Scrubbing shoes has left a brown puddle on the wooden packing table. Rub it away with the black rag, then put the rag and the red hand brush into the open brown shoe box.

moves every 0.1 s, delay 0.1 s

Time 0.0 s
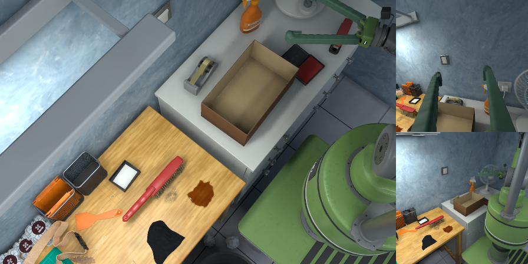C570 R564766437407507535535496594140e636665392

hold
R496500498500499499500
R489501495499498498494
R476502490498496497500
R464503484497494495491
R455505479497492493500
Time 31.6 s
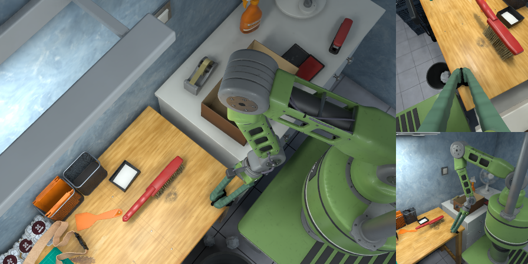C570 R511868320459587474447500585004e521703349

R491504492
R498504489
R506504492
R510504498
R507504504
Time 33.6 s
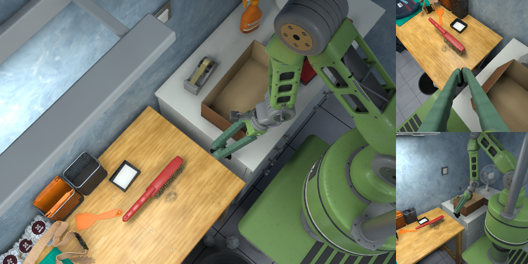C570 R512843357454588489478501598004e547674368

hold
R500500500
hold
hold
hold
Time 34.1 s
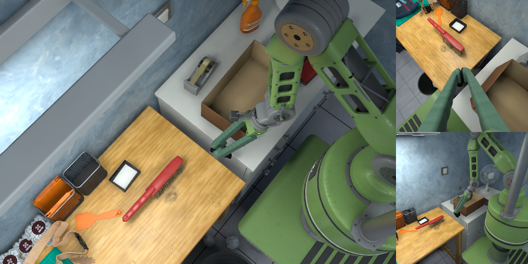C570 R512843357454588489478500598004e548673368

hold
hold
hold
hold
hold
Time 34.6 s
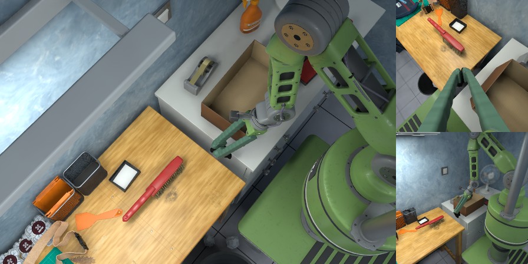C570 R512843357454588489478500598004e548673368

hold
hold
R500492500
R500482500
R500468500500501500500
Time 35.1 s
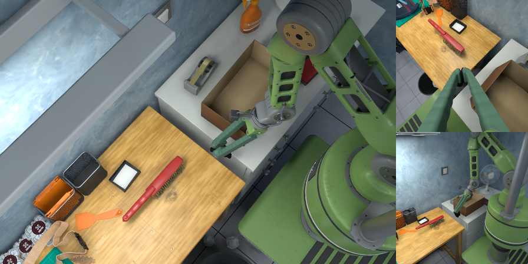C570 R512840357454588490478500598004e549672367

R501457501
R503451506
R506452515499501500500
R511465531499502500500
R516480544500502500500
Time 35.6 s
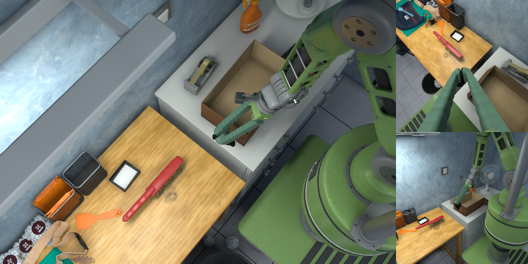C570 R514817362453588491480500598004e568652356

R518493550500502500500
R518502551500502500500
R517513548500502500500
R516525543501502499500
R511538532
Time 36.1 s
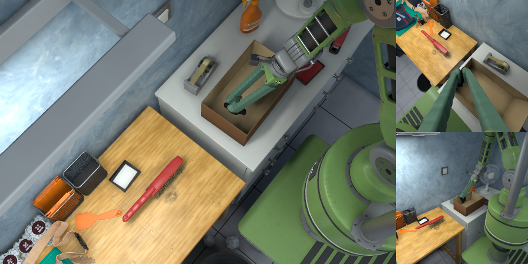C570 R522816386452587490483501598004e580652369

R507547520502502500500
R503553511
R502554506
R501550503
R500544501501500500538
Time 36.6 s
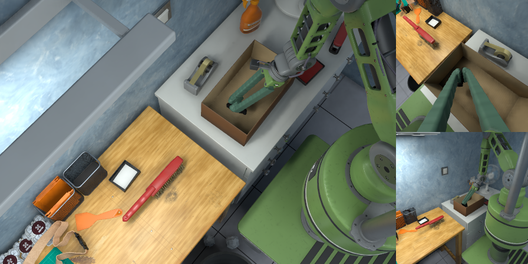C570 R526844397452587492484501599004e573674391

R500533500
R500522500
R500510500
R500503500
hold
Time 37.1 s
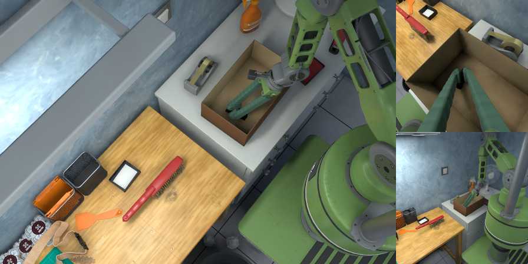C570 R526857397452587492484500599010e568688400

hold
hold
hold
hold
hold
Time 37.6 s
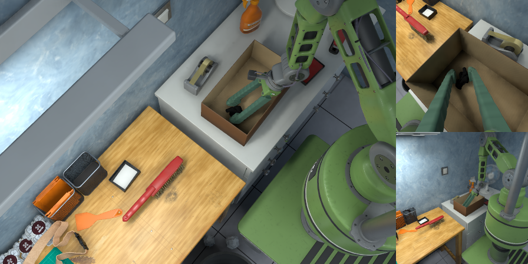C570 R526857397452587492484500599042e568688400

hold
hold
R500493500
R500484500500499500500
R500471500500497500500
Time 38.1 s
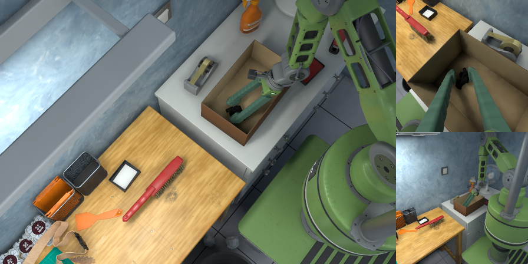C570 R526855397452587492484500599042e569687399

R500460499500496500500
R497453497500495500500
R492452492499494500505
R482461482499491500500
R473473473499488500511
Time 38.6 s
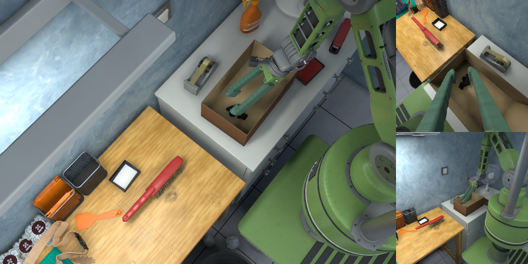C570 R524832395452587489475499597042e575668387

R465487467499487500500
R462496465499488501511
R462500464499488501500
R462501464499487501506
R462501464499487501500
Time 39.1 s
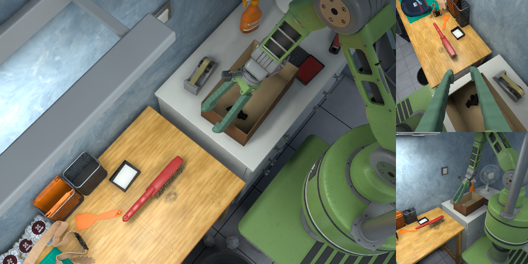C570 R507827378456587479456500590058e564663373

R462502464499488502505
R462504464499488502500
R463507464499488501500
R463512465499489501500
R464516466499490502500
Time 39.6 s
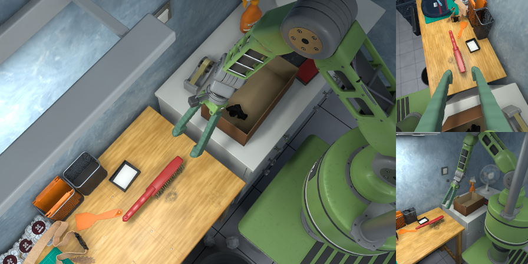C570 R484830356463587467434500575067e549668363

R466518469499490502500
R470517473499491501500
R478513480499494501500
R486508487500497502500
R494503495500499502500
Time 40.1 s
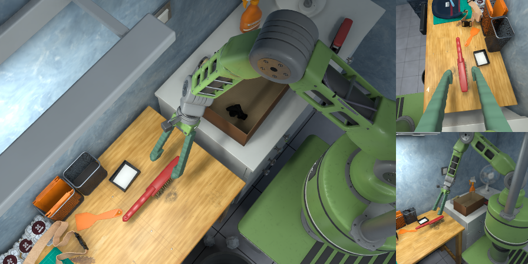C570 R469838341468586461423501564067e536680356

hold
R500500501
hold
R499501499
R497507497
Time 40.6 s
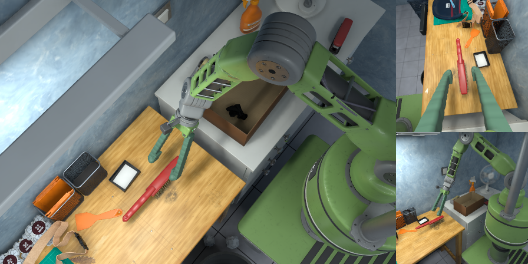C570 R468839341467586461423500564067e535681356

R495514494
R490526489
R487535485500500500496
R486537483
R488532485500500500460
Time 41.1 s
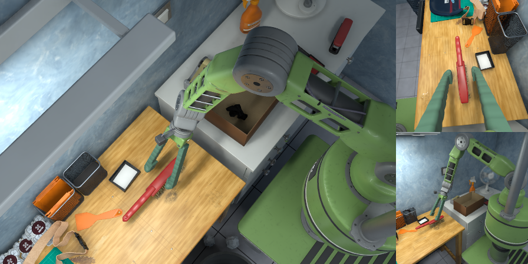C570 R463852335468586460423501563067e528690354

R491524489500501501460
R493517493500501501460
R496509497
hold
hold
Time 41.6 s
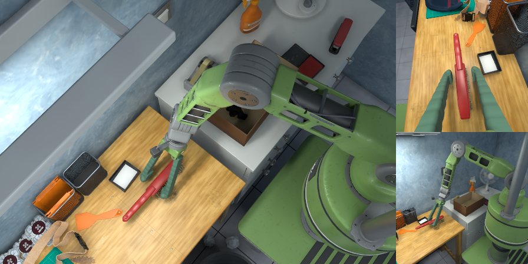C570 R459861331468586460423500564067e522701351

hold
R500500499500500500460
R501500499500500500460
R501500500500500500460
R500500501500500500461
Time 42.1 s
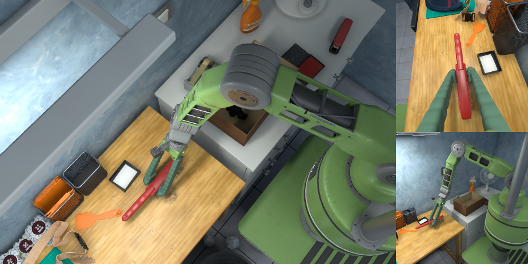C570 R460861330467586461423500564036e522701351

hold
R500500500
hold
hold
R504495503
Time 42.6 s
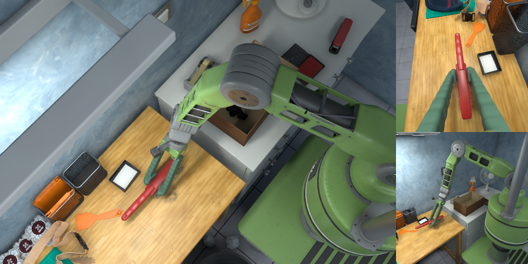C570 R459861331467586461423500564035e522701351

R508488508500501500500
R515476515500503500500
R521467521500504500500
R525462524500504499500
R526461525500504499500
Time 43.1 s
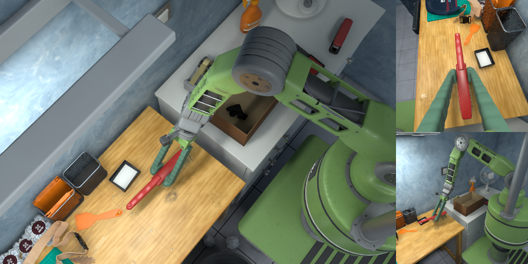C570 R467850338465586463427499568035e528692355

R526461526500504499500
R527461526500504499500
R528461527500504499500
R528463528500504499500
R531468530500504499500
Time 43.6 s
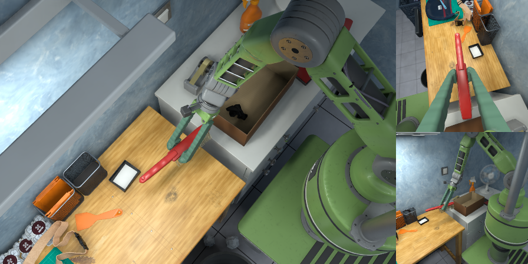C570 R481829353461586466433499574035e545671360

R533474532499504499500
R535480535499504499500
R537486537500504499500
R539493537500504499500
R539498538500504498500
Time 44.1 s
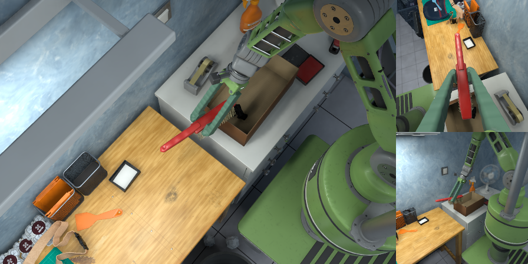C570 R500817371458585469439499579035e563660367

R539500539501503498500
R539501539501503499500
R539502538501504499500
R539503538500504499500
R538505539500504499500
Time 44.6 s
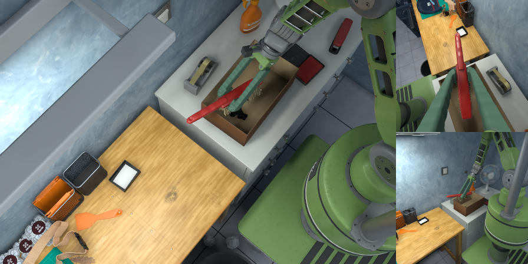C570 R521818392456585472445500583035e577660379

R538505539501504499500
R537505536501504498500
R534505533501504498500
R525504525501503499500
R515503516500502499500
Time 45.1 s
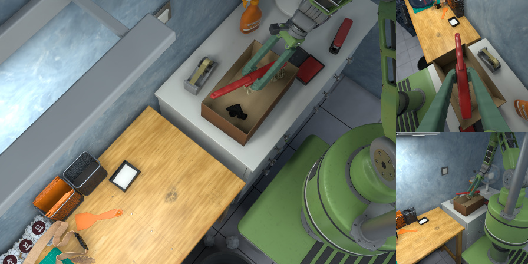C570 R540820411455586475451500587035e590663389

R507501507
hold
hold
R500499500501500500500
hold
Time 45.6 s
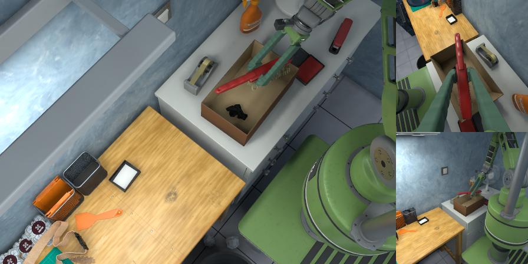C570 R543821414455586475452500588035e593665391

hold
R500506500
R500515500
R500527501
R500537501
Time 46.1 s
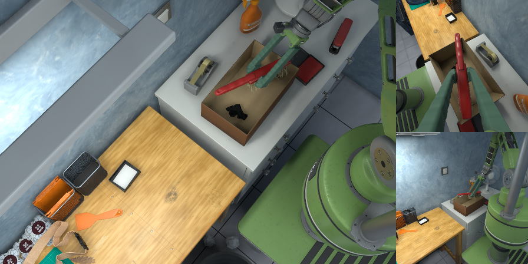C570 R543826414455586476452500588035e592666393

R500544500
R500545500
R500538500
R500530500
R500521501
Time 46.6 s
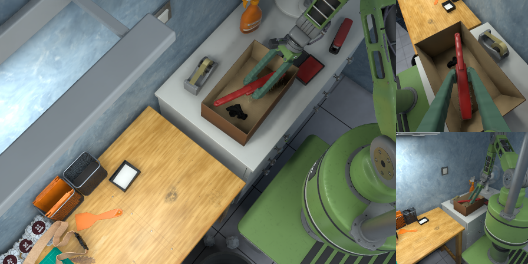C570 R542848414455586475452500588035e589684406

R500514500
R500506500
hold
hold
R500502500500500499531
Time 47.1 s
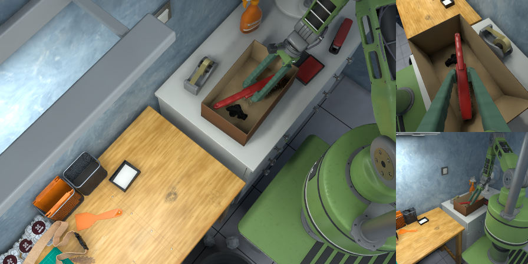C570 R542853414455586476452500588035e588689409

R500501500
hold
R500500500500500500500
hold
R500498500
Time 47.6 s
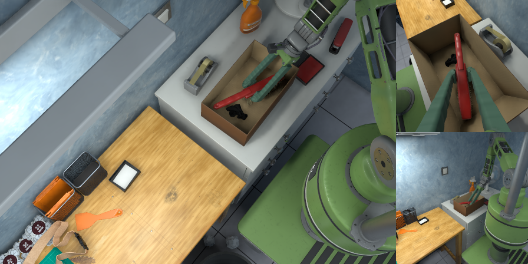C570 R542853414455586475452500588040e588689409

R500491500
R500483500500500500514
R501469500
R502456500500500500509
R506449503
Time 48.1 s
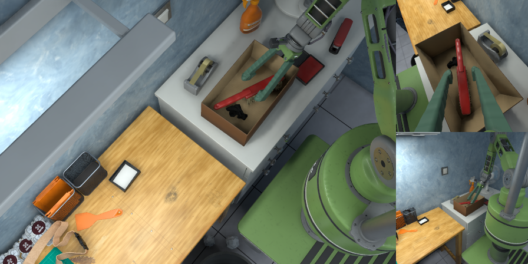C570 R543843415455586476452499588068e589682405

R511448505499499500515
R515451508
R515455508499500499510
R511466506
R507479504499499500500
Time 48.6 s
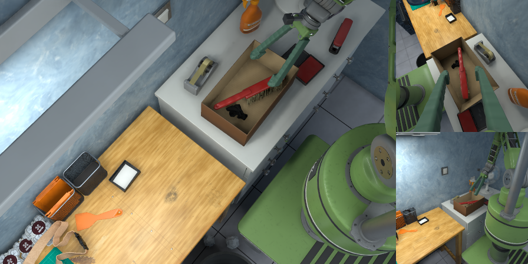C570 R549816418455586477453499588090e597663391

R503491502
R501498501
hold
hold
hold
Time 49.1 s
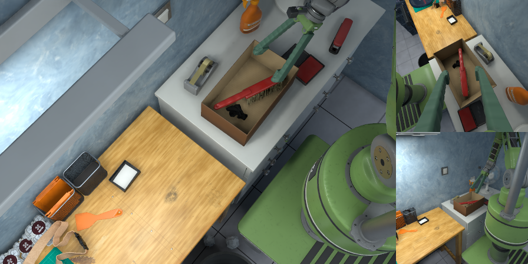C570 R550812418456586476452500588090e599660388

hold
hold
hold
hold
hold
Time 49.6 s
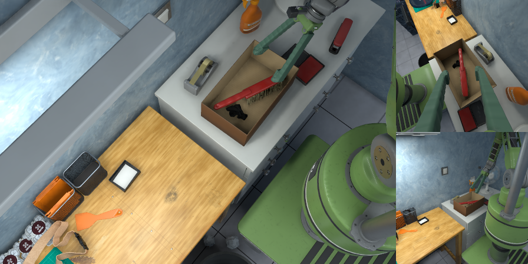C570 R550812418455586475452500588090e599660388

hold
hold
hold
hold
hold
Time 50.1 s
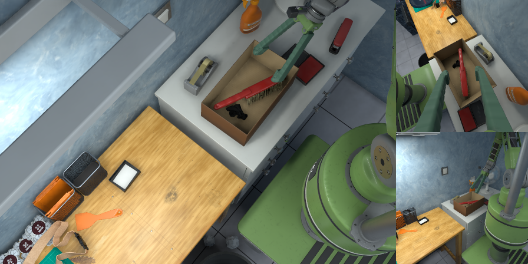C570 R550812418455586475452500588090e599660388

hold
hold
hold
hold
hold
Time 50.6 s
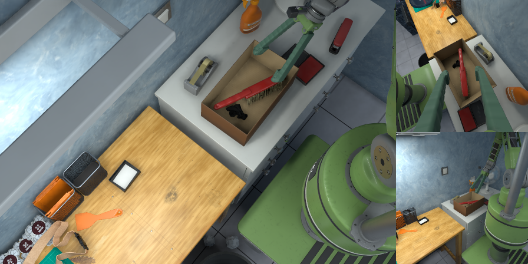C570 R550812418455586475452500588090e599660388

done
